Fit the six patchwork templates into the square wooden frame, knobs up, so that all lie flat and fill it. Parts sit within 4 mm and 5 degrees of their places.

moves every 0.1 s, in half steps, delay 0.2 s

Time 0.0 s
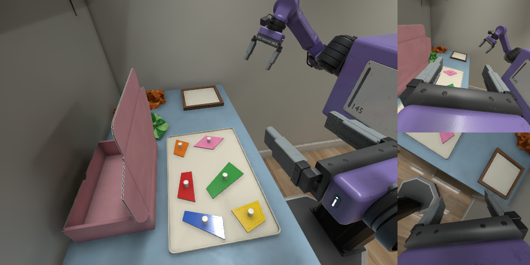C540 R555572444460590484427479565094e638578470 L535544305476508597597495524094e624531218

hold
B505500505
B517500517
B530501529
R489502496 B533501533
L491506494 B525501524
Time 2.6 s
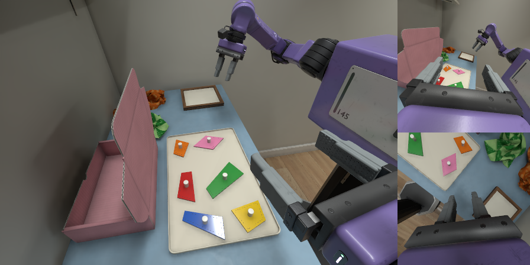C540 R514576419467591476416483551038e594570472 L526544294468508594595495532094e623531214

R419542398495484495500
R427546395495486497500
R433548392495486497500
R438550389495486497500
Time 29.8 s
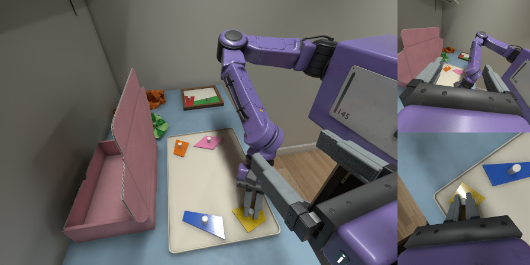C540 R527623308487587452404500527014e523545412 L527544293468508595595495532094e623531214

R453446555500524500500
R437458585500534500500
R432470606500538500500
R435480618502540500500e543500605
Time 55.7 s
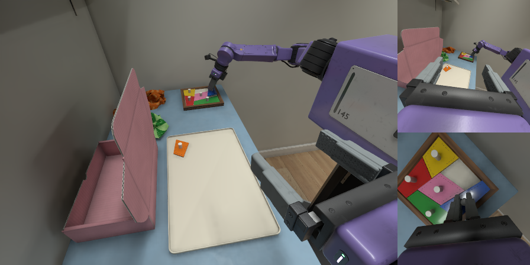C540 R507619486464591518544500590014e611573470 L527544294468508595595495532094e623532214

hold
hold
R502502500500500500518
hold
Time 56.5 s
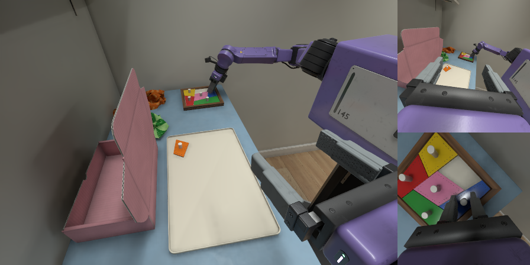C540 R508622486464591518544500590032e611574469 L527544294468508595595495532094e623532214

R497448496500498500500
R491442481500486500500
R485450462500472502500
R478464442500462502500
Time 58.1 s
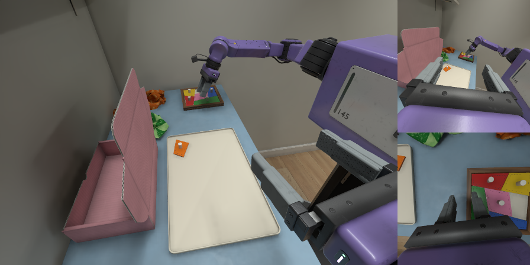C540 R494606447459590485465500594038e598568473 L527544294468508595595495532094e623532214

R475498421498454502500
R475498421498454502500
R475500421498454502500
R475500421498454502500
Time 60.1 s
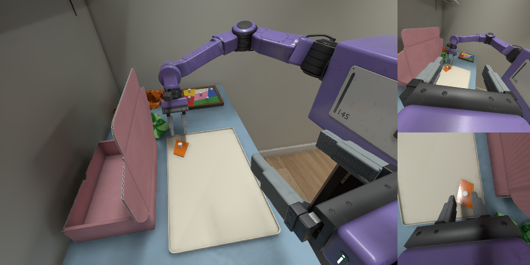C540 R473612381509587452402501482038e540545449 L527544293468508594595495532094e623532214

hold
hold
R501522494
R504544485
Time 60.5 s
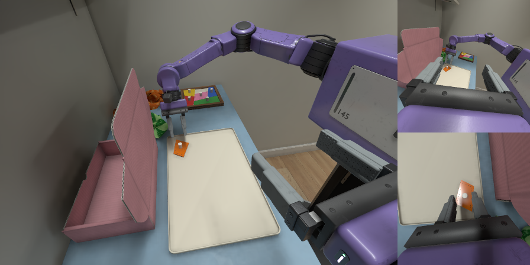C540 R473612380510587451402500480038e538545447 L527544294468508595595495532094e623532214

R505556481
R504548483
R502534488500502500500
R503520494
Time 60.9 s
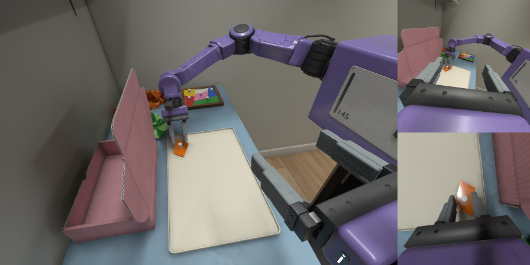C540 R474620377510587451402500480038e537548445 L527544293468508595595495532094e623532214

hold
hold
R500500500
R500500500500500500462
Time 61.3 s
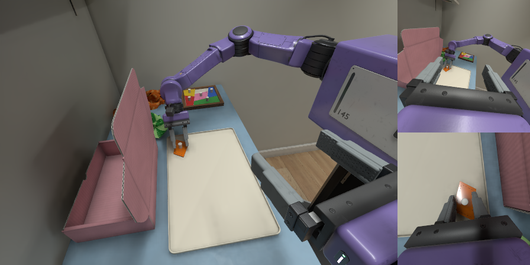C540 R474623376510587451402500481038e536549445 L527544294468508595595495532094e623532214

hold
hold
hold
hold
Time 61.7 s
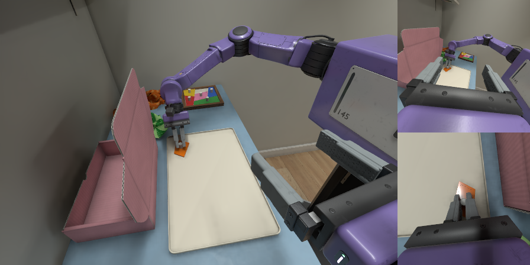C540 R474623376510587451402500481014e536549445 L527544294468508595595495532094e623532214

hold
R500472500
R498448502500502500500
R499438510500518500500
R501450522500538500500
R501466538500554500500
R501474550498562500500
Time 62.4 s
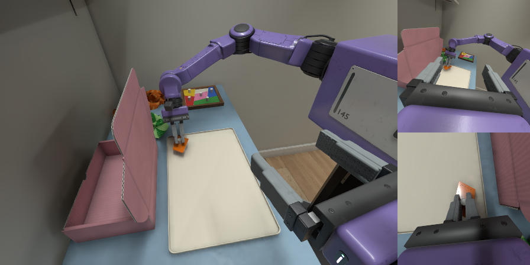C540 R474616377508587451401500484014e538546447 L527544293468508595595495532094e623532214

R502480556498564500500
R504484558500564498500
R504488560500564498500
R502490560500564498500
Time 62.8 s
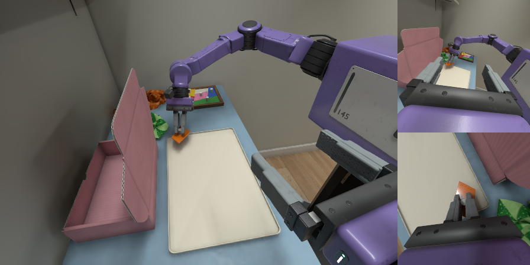C540 R474611385490587451402500519014e548546457 L527544294468508595595495532094e623532214

R502492562500566500500
R505492564500566500500
R505492564500566500500
R505492566500564500500
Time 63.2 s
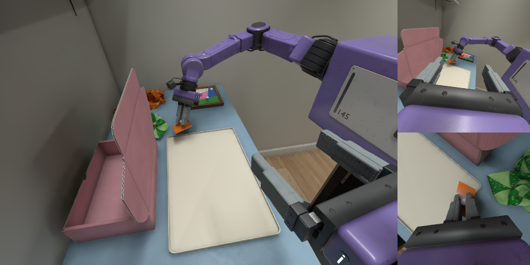C540 R474609396472587458417500556014e559550465 L527544293468508595595495532094e623532214

R505494566502564498500
R507496566502566498500
R507496566502566500500
R507496568500566500500
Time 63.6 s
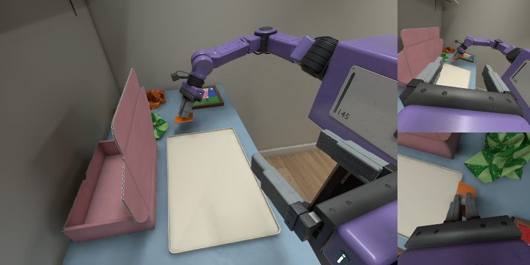C540 R475607409457587475450500587014e569556470 L527544294468508595595495532094e623532214

R507496568500564500500
R509498567500566500500
R511500567500566500500
R511500567500566500500
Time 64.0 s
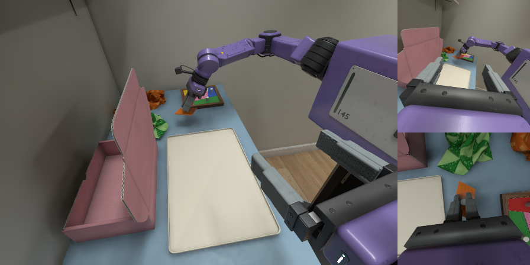C540 R477607419451587491483500599014e573559471 L527544294468508595595495532094e623532214

R513500567502564498500
R513500569502564498500
R513500569502566498500
R515500567500566500500
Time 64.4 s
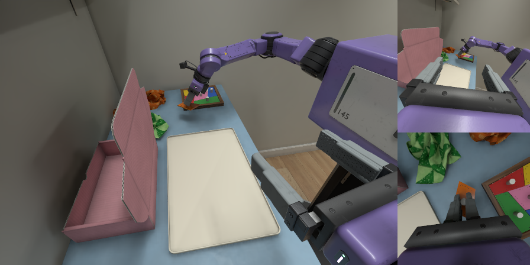C540 R479607432451587511524501597014e576560471 L527544294468508595595495532094e623532214

R515500567500566500500
R517500566500564500500
R517500564502564498500
R517500564502564498500
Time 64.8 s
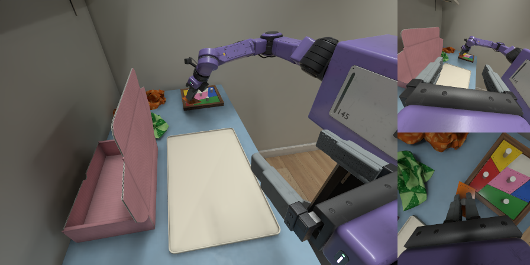C540 R481607444460587529560501580014e575559471 L527544294468508595595495532094e623532214

R517502562502566498500
R517502562500566500500
R519502562500566500500
R519502562500564500500
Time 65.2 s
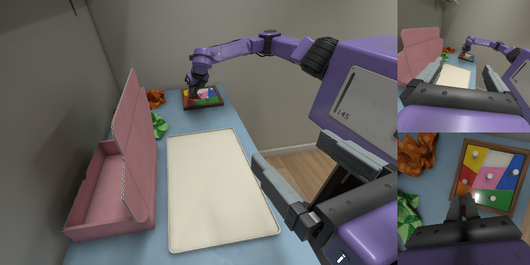C540 R484607455475587543587500550014e572558471 L527544294468508595595495532094e623532214

R521502562502564500500
R520504560502564500500
R518504558502564500500
R518504558500564500500
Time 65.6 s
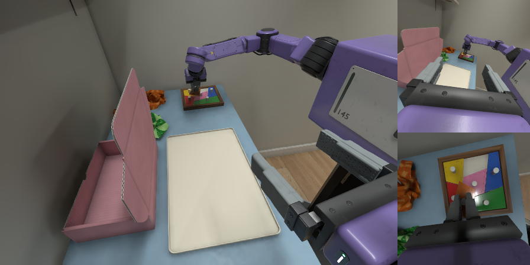C540 R488607467494587549599500511014e569556470 L527544294468508595595495532094e623532214

R518504556500564500500
R518506556500566500500
R517508554500566500500
R517510554500564500500
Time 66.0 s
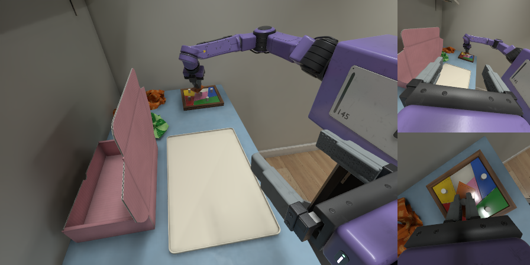C540 R491608477514587548596500472014e565553468 L527544293468508594595495532094e623532214

R517510554500564500500
R517512550502562500500e465498483
R514514543502556500500e467502482
R510516531500544500500
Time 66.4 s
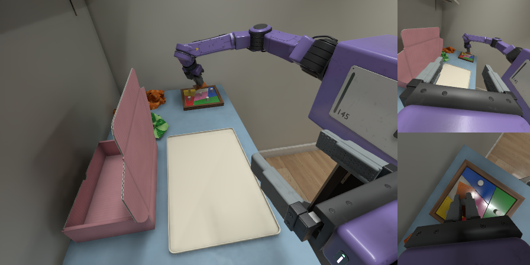C540 R494610488534587536573500432014e558551464 L527544294468508594595495532094e623532214

R506512517500526500500
hold
hold
hold
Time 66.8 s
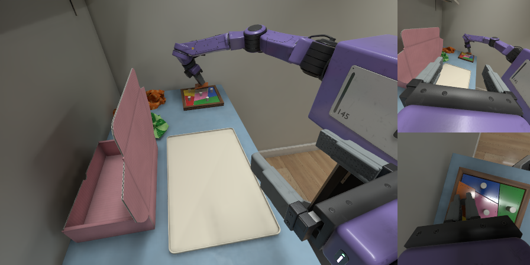C540 R496613493542587527555500416014e555551462 L527544294468508594595495532094e623531214

R498516500500502500500
R496532501
R496540501
R498534500
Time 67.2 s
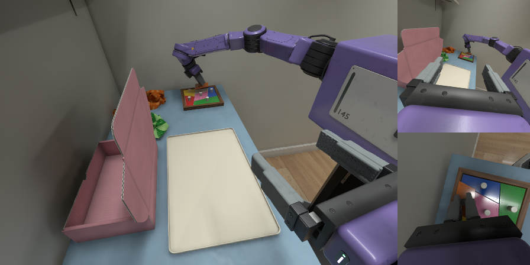C540 R496613493542587527554500416014e554551462 L527544293468508595595495532094e623531214

R500526500
R502518500
R500510500
R500504500
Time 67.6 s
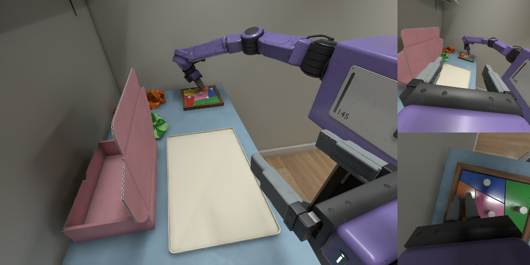C540 R496620493542587527553500415014e552553461 L527544294468508595595495532094e623531214

hold
hold
R500502500500500500518
hold
hold
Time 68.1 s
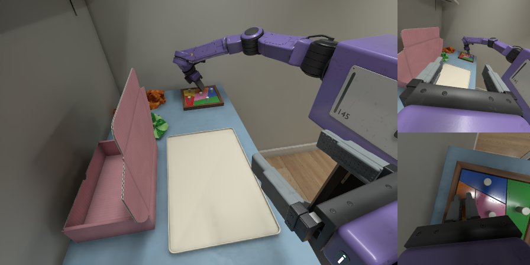C540 R496621493542587527553500415014e552553461 L527544293468508595595495532094e623531214

hold
R500484500500500500506
R500458500
R497430494
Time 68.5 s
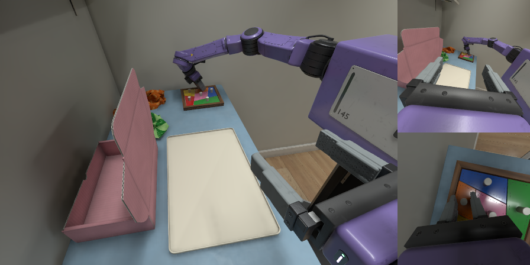C540 R496621493542587527553500415032e552554461 L527544294468508595595495532094e623531214

R492410483
R479402465
R466400442
R453408422
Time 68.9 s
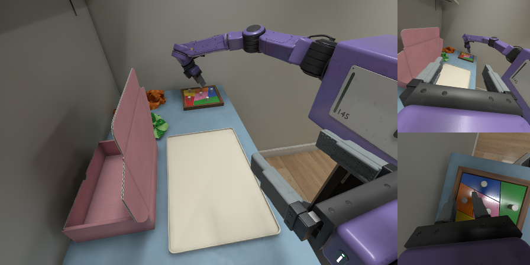C540 R495611492542587527553500415038e554551462 L527544294468508595595495532094e623531214

R445420407
R445434409
R452450418
R466468442
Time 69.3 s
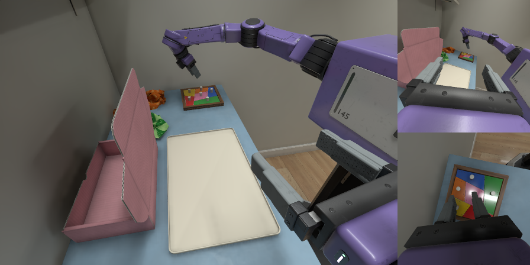C540 R486593478542587527553500415038e546542454 L527544294468508595595495532094e623531214

R482484468
hold
hold
hold
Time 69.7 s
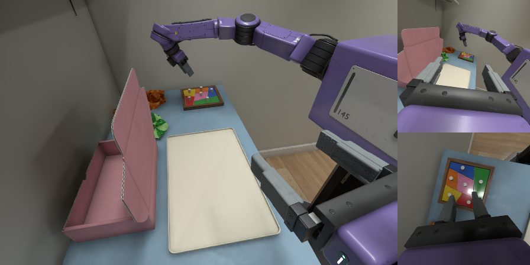C540 R481587468542587527553500415038e541539449 L527544293468508595595495532094e623531214

hold
hold
hold
hold
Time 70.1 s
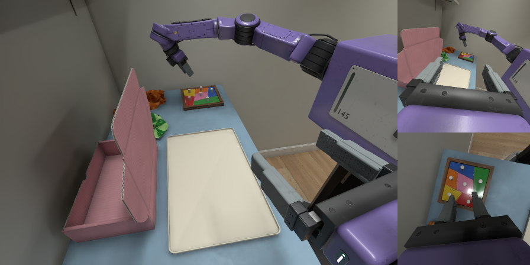C540 R481587468542587527553500415038e541539449 L527544294468508595595495532094e623531214

hold
hold
hold
hold
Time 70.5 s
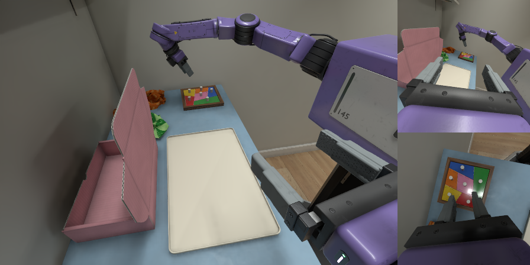C540 R481587468542587527553500415038e541539449 L527544294468508595595495532094e623531214

hold
hold
hold
hold
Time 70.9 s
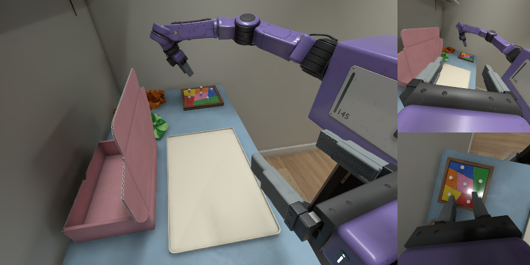C540 R481587468542587527553500415038e541539449 L527544294468508595595495532094e623531214

done
